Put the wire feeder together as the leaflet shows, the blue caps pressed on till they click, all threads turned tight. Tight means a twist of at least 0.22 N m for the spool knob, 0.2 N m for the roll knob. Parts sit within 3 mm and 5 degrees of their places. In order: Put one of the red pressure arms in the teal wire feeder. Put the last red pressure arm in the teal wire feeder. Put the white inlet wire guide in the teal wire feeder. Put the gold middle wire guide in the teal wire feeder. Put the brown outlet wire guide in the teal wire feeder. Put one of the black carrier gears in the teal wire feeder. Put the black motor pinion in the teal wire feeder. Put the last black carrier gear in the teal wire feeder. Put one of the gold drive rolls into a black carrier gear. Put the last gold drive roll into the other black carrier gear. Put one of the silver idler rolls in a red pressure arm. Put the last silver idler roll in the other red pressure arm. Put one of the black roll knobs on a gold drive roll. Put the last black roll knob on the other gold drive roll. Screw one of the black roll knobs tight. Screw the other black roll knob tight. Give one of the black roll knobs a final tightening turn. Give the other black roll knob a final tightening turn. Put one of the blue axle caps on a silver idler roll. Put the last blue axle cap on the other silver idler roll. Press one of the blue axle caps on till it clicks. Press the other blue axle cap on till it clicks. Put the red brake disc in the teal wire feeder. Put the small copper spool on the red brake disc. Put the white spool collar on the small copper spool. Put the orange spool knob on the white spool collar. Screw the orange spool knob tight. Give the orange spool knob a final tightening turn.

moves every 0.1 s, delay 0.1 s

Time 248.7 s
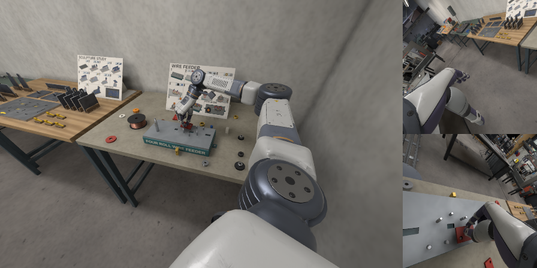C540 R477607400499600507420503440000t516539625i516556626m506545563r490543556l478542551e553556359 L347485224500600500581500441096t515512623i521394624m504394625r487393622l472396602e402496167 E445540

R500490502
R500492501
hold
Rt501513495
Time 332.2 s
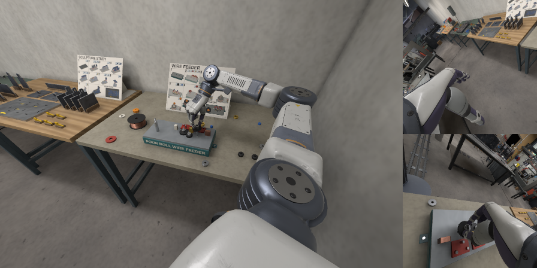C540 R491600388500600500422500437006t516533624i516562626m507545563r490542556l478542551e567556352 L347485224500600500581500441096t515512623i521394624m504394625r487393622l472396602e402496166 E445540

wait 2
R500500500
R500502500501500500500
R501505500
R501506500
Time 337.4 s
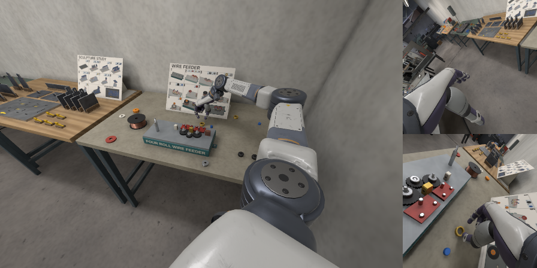C540 R497614426500600500403500524014t515527624i516568626m506544574r490540566l479539559e563558354 L347485224500600500581500441096t515512623i521394624m504394625r487393622l472396602e402496166 E445540

R501516499
R501522499
R500521499i499502500
R500517499t500499500
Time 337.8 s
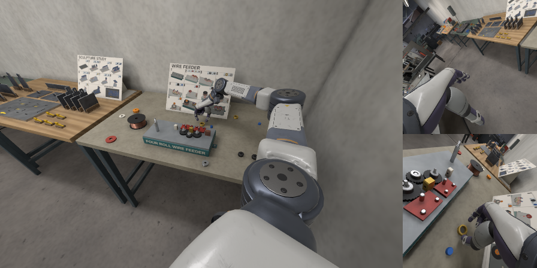C540 R498619426500600500403500524024t515520624i516574626m506544574r490540566l479539559e563559354 L347485224500600500581500441096t515512623i521394624m504394625r487393622l472396602e402496166 E445540

R500512499
R500507500
hold
hold
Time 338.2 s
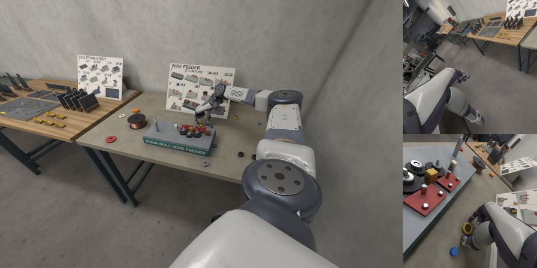C540 R498625426500600500403500524025t515520624i515575626m506544574r490540566l479539559e562560355 L347485224500600500581500441096t515512623i521394624m504394625r487393622l472396602e402496166 E445540

hold
Rt500505500i500494500
hold
Rt500505500i500494500
Rt500504500i500494500
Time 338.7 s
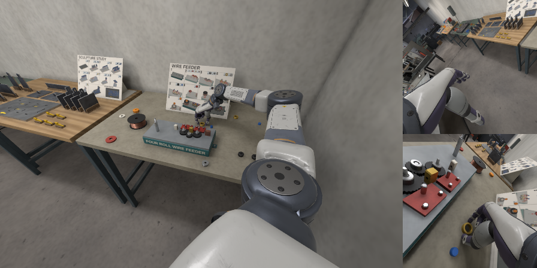C540 R498625426500600500403500524018t515524624i515570626m506544574r490540566l479539559e562560355 L347485224500600500581500441096t515512623i521394624m504394625r487393622l472396602e402496166 E445540

Rt500504500i500494500
Rt500504500i500493500
Rt500504499i501493498
R501501500500500499500t501513496i502485495m500500498r500500498l500500498
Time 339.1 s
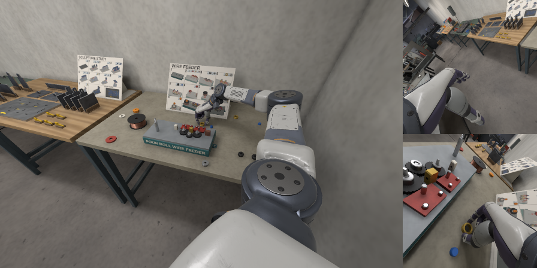C540 R498625426500600500403500524014t515526625i515566626m506544574r490540566l479539559e562560355 L347485224500600500581500441096t515512623i521394624m504394625r487393622l472396602e402496167 E445540

Rt502523493i504478492m500500497r500500497
R500500500t502525492i503477492m500500497r500500497l501500497
R499493499t502525492i503477492m500500497r500500497
R497480498m500500497r500500497l501501498
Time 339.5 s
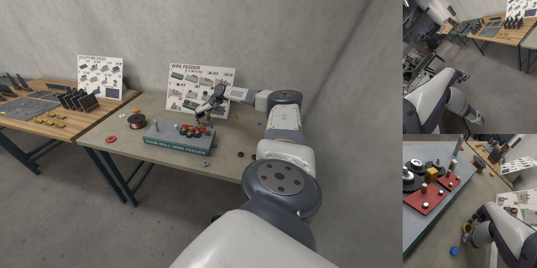C540 R498624426501600500403501524013t515527624i515565625m506544571r490540562l479539556e562560355 L347485224500600500581500441096t515512623i521394624m504394625r487393622l472396602e402496166 E445540

R491465489500501498500i504477491m500500497r500500497l501501498
R481455476499502496500m500500497r500500497l500500498
R471454461498502494500m500500497l500500498
R464460452498502493500m500500497r500501497l500500498
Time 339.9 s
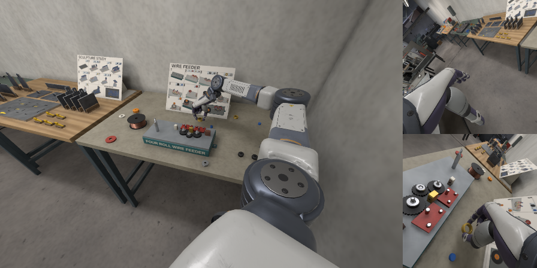C540 R493611420504600499403504525013t515527624i515564625m506544567r490540559l479540554e565558353 L347485224500600500581500441096t515512623i521394624m504394625r487393622l472396602e402496166 E445540

R461470448498502492500
R463481450498502493500m500500497l500501498
R469490458498502495500
R477498468m500501498r500501499
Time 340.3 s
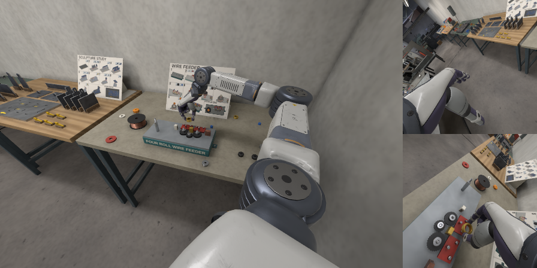C540 R478600398514599497405515528013t515527624i515564625m506544563r490541557l478541551e564557354 L347485224500600500581500441096t515512623i521394624m504394625r487393622l472396602e402496167 E445540

R485503480
R492506489499500500500
R497506496r499502499l500501500
R499504499
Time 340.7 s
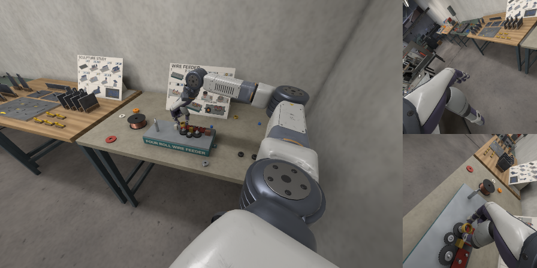C540 R473601393515599496405516528013t515527624i515564625m506545562r490542556l478541551e563557354 L347485224500600500581500441096t515512623i521394624m504394625r487393622l472396602e402496166 E445540

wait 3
R500500500
hold
hold
R500501500
R500503500
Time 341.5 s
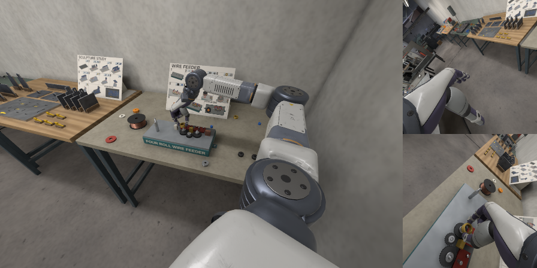C540 R473602393515599496405516528013t515527624i515564625m506545562r490543556l478542551e563557354 L347485224500600500581500441096t515512623i521394624m504394625r487393622l472396602e402496166 E445540

R499505500499500500500
R499506500
R499507500
R500507500
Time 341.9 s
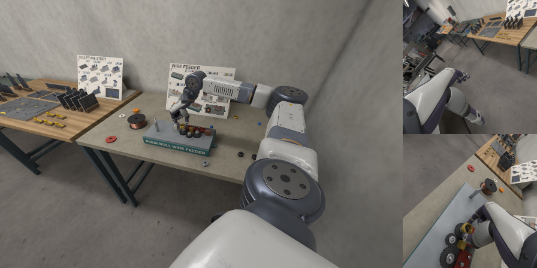C540 R473604393515599495405516528013t515527624i515564625m506545562r490543556l478542551e562557354 L347485224500600500581500441096t515512623i521394624m504394625r487393622l472396602e402496166 E445540

R500507499
R500506499
R500505500
R502503500500500501500
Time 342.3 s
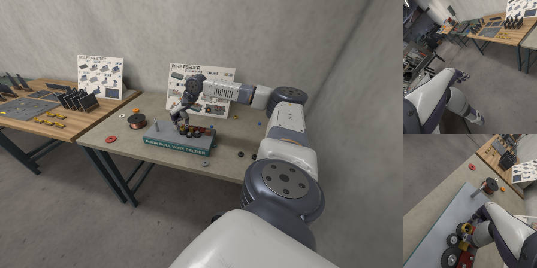C540 R473607392515599495405516528013t515527624i515564625m506545562r490543556l478542551e563557354 L347485224500600500581500441096t515512623i521394624m504394625r487393622l472396602e402496166 E445540

R503502500501500502500
R504501499502500506500
R504501499503500510500
R503502499503500511500
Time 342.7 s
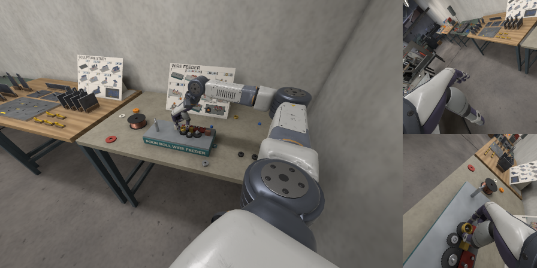C540 R474608392508600497404508528013t515527624i515564625m506545562r490543556l478542551e567557352 L347485224500600500581500441096t515512623i521394624m504394625r487393622l472396602e402496166 E446540

R502503499502500509500
R501504500501500505500
R500505500
R499505500
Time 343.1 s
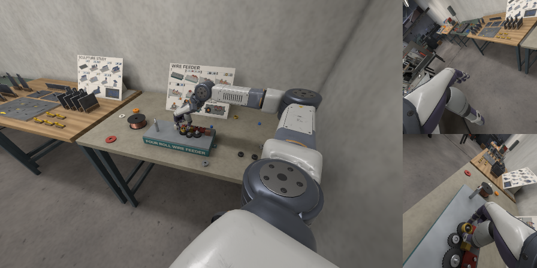C540 R474609392500600499404500528013t515527624i515565625m506545562r490543556l478542551e570557350 L347485224500600500581500441096t515512623i521394624m504394625r487393622l472396602e402496166 E445540

R500505500
R500503500
hold
hold
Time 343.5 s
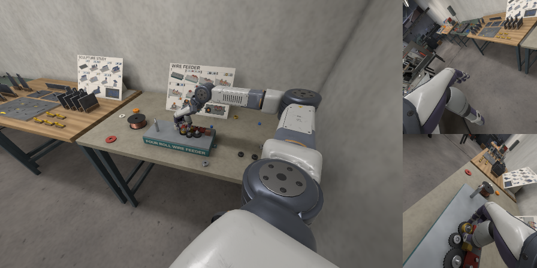C540 R474610392500600499404500528013t515527624i515564625m506545562r490543556l478542551e570557350 L347485224500600500581500441096t515512623i521394624m504394625r487393622l472396602e402496166 E445540

Rt502522493i503481493
Rt501509498i501492498
Rt500499500i500501500
Rt500497500i500502500
Rt500495500i500504500
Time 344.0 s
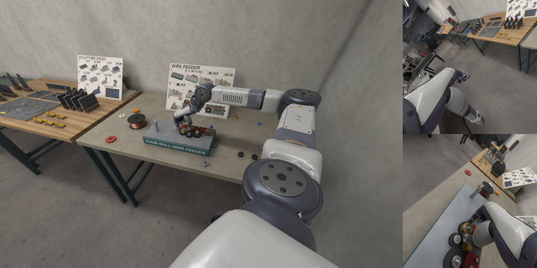C540 R474610392500600499404500528016t515525624i515567625m506545562r490543556l478542551e570557350 L347485224500600500581500441096t515512623i521394624m504394625r487393622l472396602e402496166 E445540

Rt500495500i500506500m500499504r500498504l501498502
Rt500497500i500505500m500498507r500499503l500499503
Rt500499500i500502500m500499508r500498507l501498505
Rt500501500m500500506r500500504l500499504
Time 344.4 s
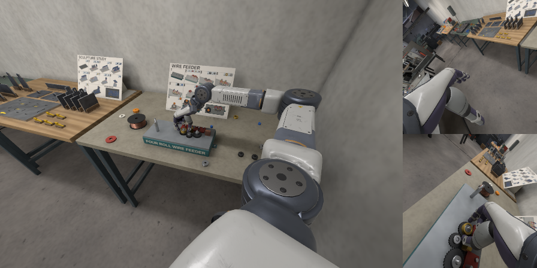C540 R474610392500600499404500528022t515521624i515572625m506543569r490542560l478540554e570557350 L347485224500600500581500441096t515512623i521394624m504394625r487393622l472396602e402496166 E445540

R501490500500501500500m500500502r500500504
R502476501500503500500m500500502r500500502l500500502
R507458505500507500500m500500502r500500502
R514446510500511500500l501500502
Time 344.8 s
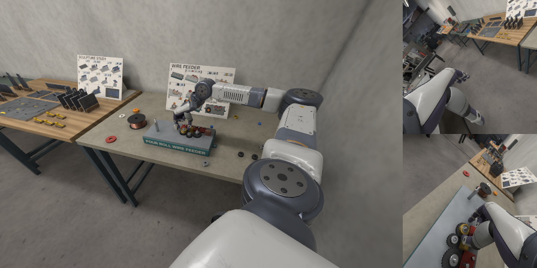C540 R475602393500600499405500532021t515522624i515572625m506543572r490541564l478540558e571557349 L347485224500600500581500441096t515512623i521394624m504394625r487393622l472396602e402496166 E445540

R525443518500514500500m500500502r500500501
R535446524500517500500r500499501
R545455531500519500500
R552464536500520500500r500499501e511502493
